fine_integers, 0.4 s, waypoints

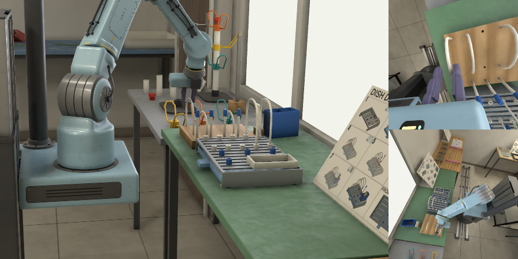R 427 401 109, -1 33 -95, 100 0 -1, 21. Base. Camera -33 -1624 538, 22 94 -25, 98 -22 2
42658,40105,10926,-20415,-20347,-3357,2100,0,0,0

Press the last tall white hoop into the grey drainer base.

42658,40105,10926,-20406,-20355,-3366,0,0,-43,0
